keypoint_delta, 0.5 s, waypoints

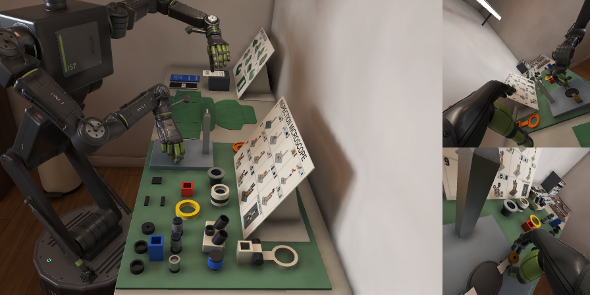R -123 723 1058, 0 100 0, 50 1 -86, 32, tips 16 23 124, 24 70 126, 6 69 126, -10 40 65, -22 39 58. L 6 504 1377, 10 87 -49, -18 50 85, 96, tips 15 12 123, 21 -106 124, 4 -106 125, -13 -107 122, -28 -104 102. Base. Camera 778, 3 54 84, 100 -6 0

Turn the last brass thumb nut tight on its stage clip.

R502500498480500472517500529t499501500i500500500m500500500r500500500l500500502 L500500500 B500500500
